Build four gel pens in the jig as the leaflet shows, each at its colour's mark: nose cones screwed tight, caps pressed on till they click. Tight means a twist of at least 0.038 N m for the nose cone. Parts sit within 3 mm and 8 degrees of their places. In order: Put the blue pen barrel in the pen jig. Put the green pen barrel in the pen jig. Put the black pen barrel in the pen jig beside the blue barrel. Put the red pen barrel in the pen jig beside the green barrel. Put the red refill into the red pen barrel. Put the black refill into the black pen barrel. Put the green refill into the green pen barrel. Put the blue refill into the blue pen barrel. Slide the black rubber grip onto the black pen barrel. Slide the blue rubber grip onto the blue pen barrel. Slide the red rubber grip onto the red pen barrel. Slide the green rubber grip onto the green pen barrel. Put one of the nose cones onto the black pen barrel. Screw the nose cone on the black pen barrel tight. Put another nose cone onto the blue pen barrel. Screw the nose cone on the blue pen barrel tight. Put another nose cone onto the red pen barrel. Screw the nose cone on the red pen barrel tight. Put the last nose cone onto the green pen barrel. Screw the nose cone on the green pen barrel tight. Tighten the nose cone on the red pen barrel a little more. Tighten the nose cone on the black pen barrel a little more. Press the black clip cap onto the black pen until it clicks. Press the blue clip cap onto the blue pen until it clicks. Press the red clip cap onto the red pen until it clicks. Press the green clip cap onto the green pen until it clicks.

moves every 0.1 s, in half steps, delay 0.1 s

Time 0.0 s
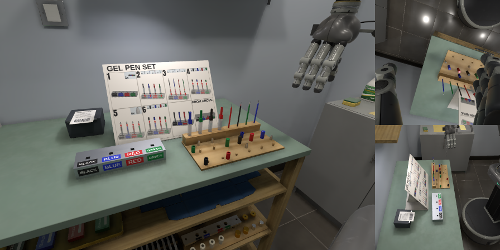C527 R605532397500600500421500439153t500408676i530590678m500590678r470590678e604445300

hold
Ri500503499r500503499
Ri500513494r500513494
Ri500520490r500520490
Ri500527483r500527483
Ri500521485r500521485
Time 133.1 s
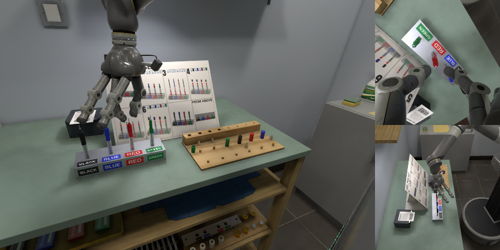C527 R458552375496599490462489408023t500476676i530625657m500522679r470625657e544446345

R563472510e551476490
R588498514501500498500e567484491
R600520518e568490492
R598532517503500499500e565496495
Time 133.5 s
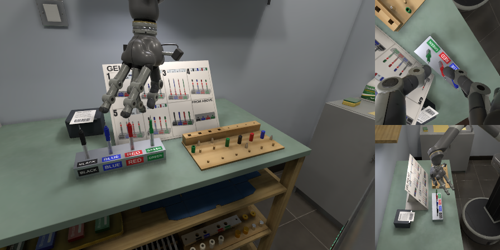C527 R474548377496600491462490408022t500476676i530625657m500521678r470625657e555440343

R592544516504498497500e559504496
R588552514
R582562513503500499500
R574570511503500499500
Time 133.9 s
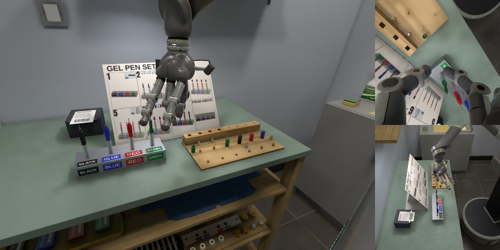C527 R494559381497600493462492408022t500476676i530625657m500521678r470625657e569441342

R557574509
R539572508501500498500e517538514
R521556503
R509536500503500499500
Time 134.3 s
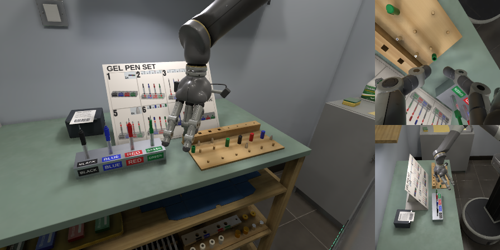C527 R506575383498600494462493408022t500476676i530625657m500521678r470625657e575448344

R502516501
R500504500
hold
hold
R501506498
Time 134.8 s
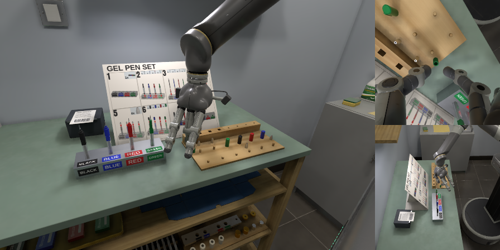C527 R506578383498600495462494408022t500476676i530625657m500521678r470625657e575450345

R503516499
R503524499
R500528500
R500526500
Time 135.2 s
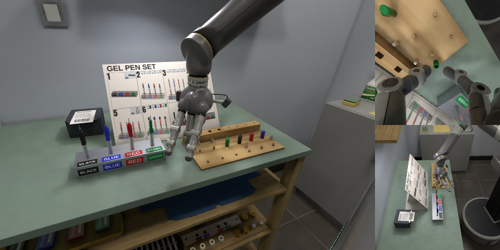C527 R507581383498600495462494408022t500476676i530625657m500521678r470625657e575452346

R500522500
R500518500
R500514500
hold
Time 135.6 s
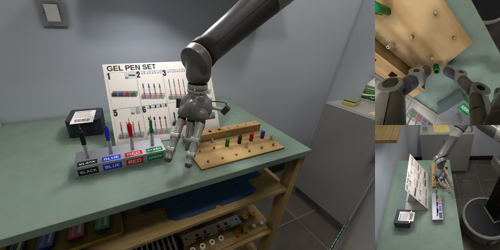C527 R507586383498600495462494408022t500476676i530625657m500521678r470625657e574455347

hold
R500500500
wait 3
Rt500507500m500491501
hold
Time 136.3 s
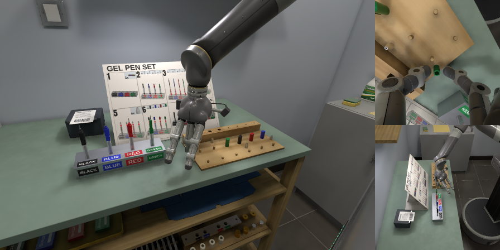C527 R507587383498600495462494408022t500476676i530625657m500521678r470625657e574456347

Rt500506500m500491500
Rt500504500
Rt500505500m500492498
Rt500507500m500490497
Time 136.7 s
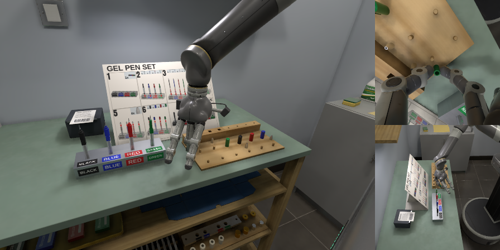C527 R507587383498600495462494408010t500481676i530625657m500514679r470625657e574455347

Rt500508499m500487496
Rt500509497m500486494
Rt500509496m500485493
Rt500508494
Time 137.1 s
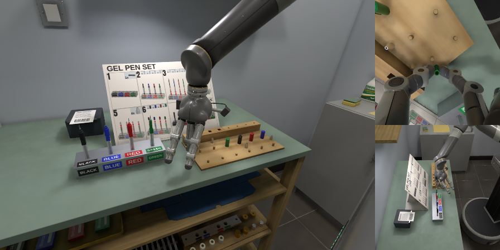C527 R507587383498600495462494408006t500483677i530625657m500512679r470625657e574455347

hold
hold
R500488500
R498474499e507488495
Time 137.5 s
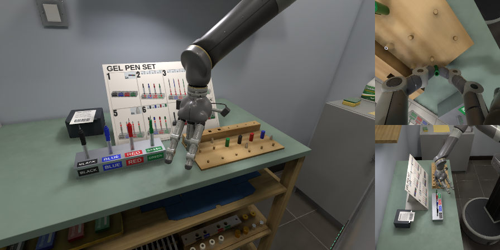C527 R507587383498600495462494408004t500483675i530625657m500511678r470625657e574456347

R489458499e502478492
R477446496503502499500e491466488
R457434495506502497500e472454485
R442426493510500494500e456448485
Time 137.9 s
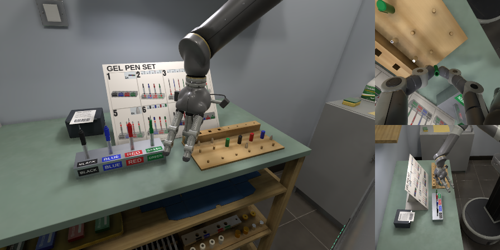C527 R504579383498600496462495408004t500483675i530625657m500510678r470625657e574450345

R434426491513500493500e448448483
R431430492513500493500e443452482
R429432493513500493500e441458483
R427434492512500495500e441464483
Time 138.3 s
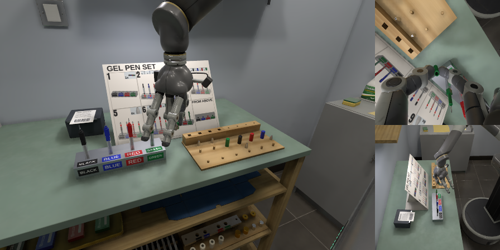C527 R490563381502600505462505408004t500483675i530625657m500510678r470625657e563439341

R430446491509500496500e446476486
R439460494506502497500
R458480497
R476496498
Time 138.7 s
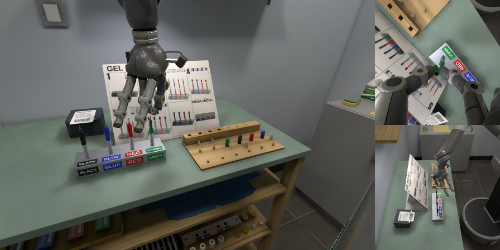C527 R475550380505599512461513409004t500483675i530625657m500510678r470625657e551433338

R491502500
hold
hold
R499506497499498502500
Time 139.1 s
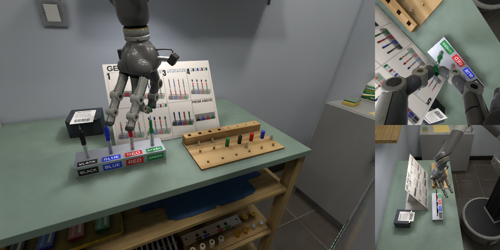C527 R472550379506599513461514409004t500483675i530625657m500510678r470625657e548434338

R499512497
R501516498496500503500
R501514498
R500512500
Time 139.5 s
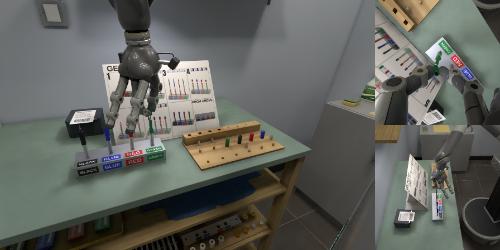C527 R472553379504599511461511408004t500483675i530625657m500510678r470625657e549435339

R500512500
R499512497
R499510497
R499508497
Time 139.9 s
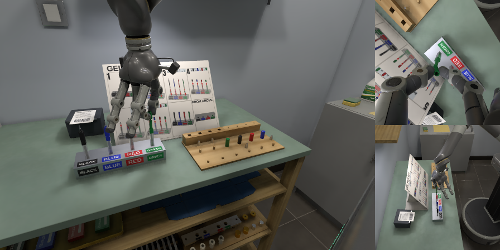C527 R472555379504599511461511409005t500483675i530625657m500511678r470625657e549436340

R500506500
R500504500
R502504501
R501502503
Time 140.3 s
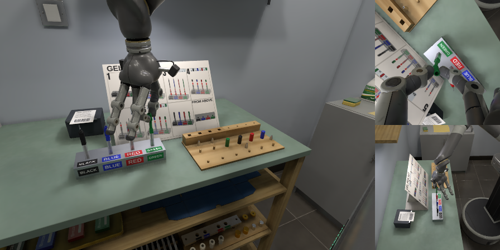C527 R472557379504599511461511408007t500482675i530625657m500512678r470625657e548437341

R501502503
R501502503
hold
hold
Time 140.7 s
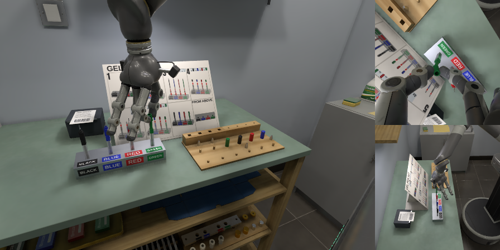C527 R472557379504599511461511408007t500482675i530625657m500512679r470625657e548438341

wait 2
R503498504487500507500
R503500506476500510500
R506504510473500512500
R502506508474500511500
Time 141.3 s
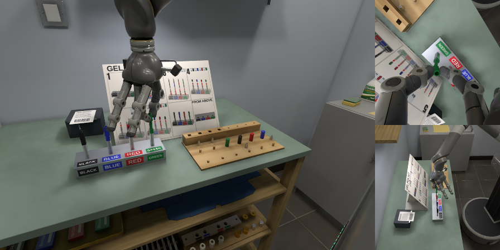C527 R472557380500600502461502408007t500482675i530625657m500512679r470625657e551441343

R500510504482500508500
R502518501490500506500e513532514
R503522499e508526511
R502520501
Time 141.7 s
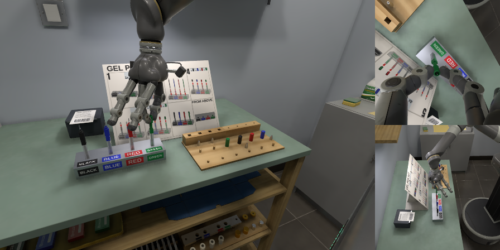C527 R473560380494599487462486409007t500482675i530625657m500512679r470625657e556449347

R499516502
R498512499
R500506500
hold
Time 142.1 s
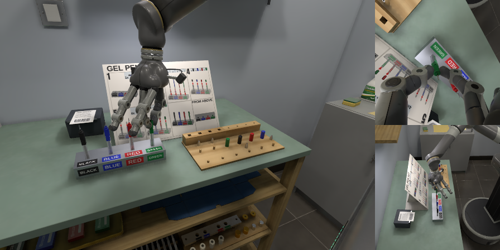C527 R473563380494599487462486409007t500482675i530625657m500512679r470625657e556451348

hold
hold
hold
Rt500501501m500499500
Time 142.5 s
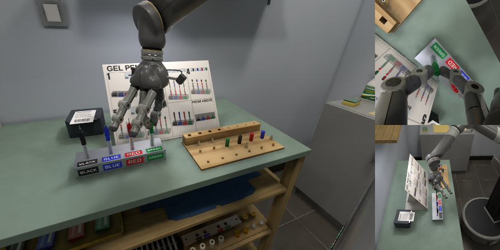C527 R473564380494599487462486409007t500482675i530625657m500512679r470625657e556451348

hold
Rt500499500m500500499
Rt500499499m500501499
Rt500498499m500501499
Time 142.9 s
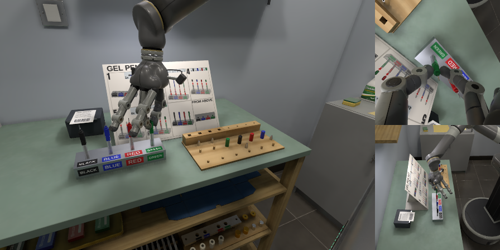C527 R473563380494599487462486409010t500481676i530625657m500514679r470625657e556451348

hold
hold
hold
Rt500501500m500504500
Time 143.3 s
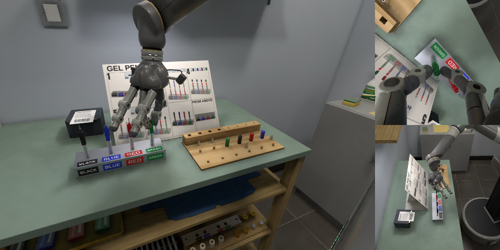C527 R473563380494599487462486409013t500479675i530625657m500515678r470625657e556451348

Rt500502500m500503500
R500498500
R500486500
R500472500t500500501
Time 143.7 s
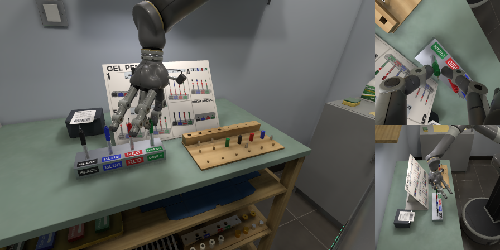C527 R473563380494599487462486409015t500480675i530625657m500518678r470625657e556451348

R501454498
R503446499498500499500
R515456502
R534476505500502500500
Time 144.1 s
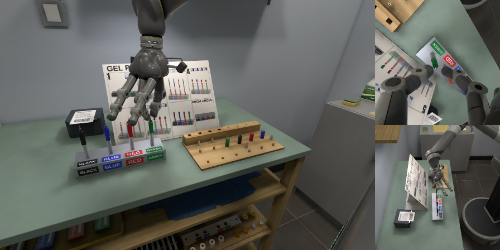C527 R473554380494599487462486409015t500480676i530625657m500518678r470625657e556446346

R564496508500506500500e549488490
R588510510501508498500e564490487
R598520513504510497500e568490485
R601524512504514497500
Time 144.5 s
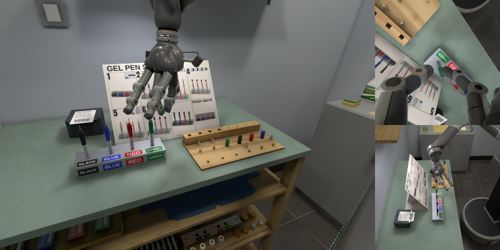C527 R486552382494599488458487410015t500480676i530625657m500518678r470625657e566442343

R602528513504516497500
R602530513504516497500
R601530512504516497500
R601532512505518496500e553500479
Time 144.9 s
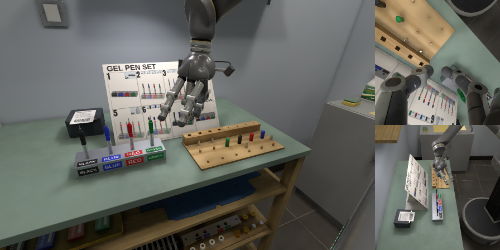C527 R509559385494600492448490415015t500480676i530625657m500518678r470625657e580440339

R601534512503518495500e552506481
R599534511502516496500
R598536513504514497500
R596540512504512497500
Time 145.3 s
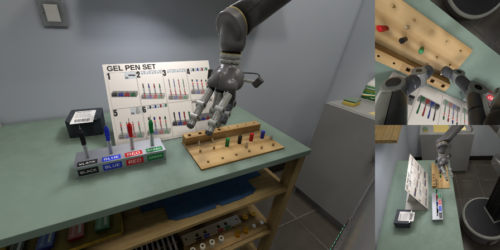C527 R531566388496600495437494423015t500480676i530625657m500518678r470625657e592441334

R590540511502510496500
R579538510
R553532507501502498500e528522495
R530524503
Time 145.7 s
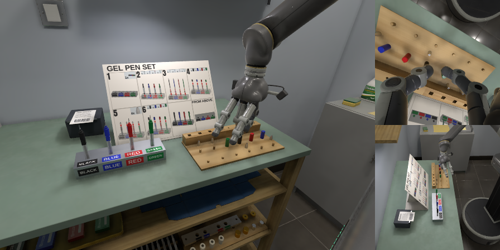C527 R551575391497600497432496427015t500480676i530625657m500518678r470625657e600444331

R511512501
hold
hold
hold
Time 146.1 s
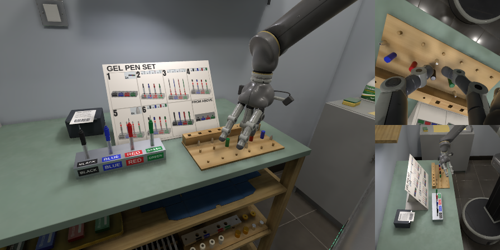C527 R555578392498600497431496427015t500480676i530625657m500518678r470625657e602447331

R498508499
R498516499
R498524499
R498528499
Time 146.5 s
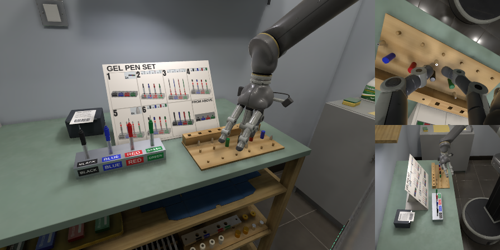C527 R555580391498600497431496427015t500480676i530625657m500518678r470625657e602448332

R501528498
R500524500
R500518500
R500514500
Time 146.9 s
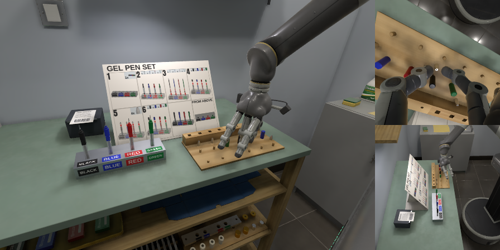C527 R555586391498600497431496427015t500480676i530625657m500518678r470625657e601451334

hold
hold
hold
Rt500505500m500488497
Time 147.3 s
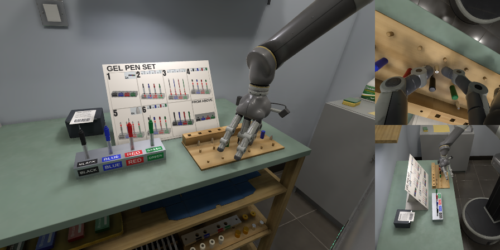C527 R555588391498600497431496427015t500480676i530625657m500518678r470625657e601453335

hold
hold
Rt500504500m500494498
Rt500506499m500491497
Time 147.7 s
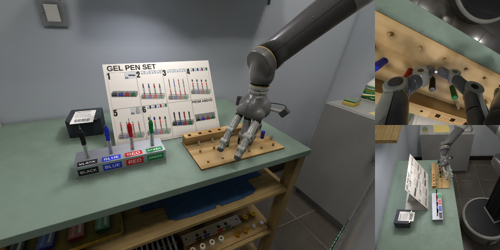C527 R555587391498600497431496427004t500483677i530625657m500509677r470625657e601452335

Rt500508498m500489495
Rt500509496m500486493
Rt500510495m500485492
Rt500511494m500484492
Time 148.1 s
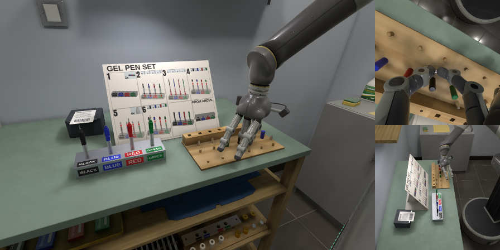C527 R555587391498600497431496427001t500484677i530625657m500508676r470625657e601452335

hold
hold
hold
R500488500
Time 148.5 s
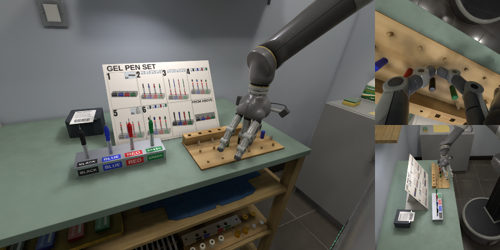C527 R555587391498600497431496427001t500484676i530625657m500508676r470625657e601452335

R498474499
R495454497
R484438496500498500500e499464481
R463428493500492500500e491458484
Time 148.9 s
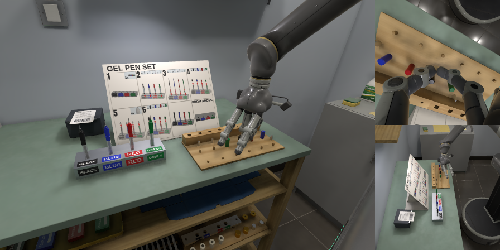C527 R554580391498600498431497427001t500484676i530625657m500508676r470625657e601448333

R445428488500486500500e476456489
R426436484500482500500e466460495
R417446481501478498500e461468501
R411454478501476498500e458476506
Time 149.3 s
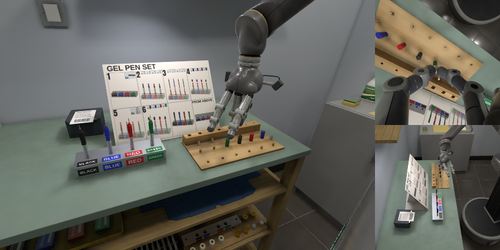C527 R540565388498600498440497420001t500484676i530625657m500508676r470625657e597439330

R409462479500476500500
R407468478500474500500
R406470480501472498500
R405474477501470498500
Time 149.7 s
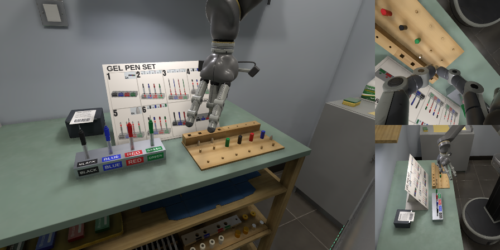C527 R523557384499600499455499411001t500484676i530625657m500508676r470625657e587434332

R404478479502470501500e451500519
R404480479502470501500e450506520
R404484479502470501500e444506519
R401486477502470501500e440506517
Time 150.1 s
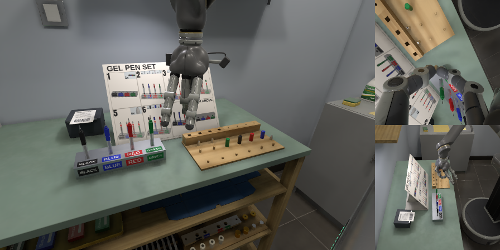C527 R499552378500600500480500402001t500484676i530625657m500508676r470625657e575433336

R401486477502470501500e437510518
R402488478502470501500e437512515
R402490478502472501500e433512513
R403492476503474499500e431514512
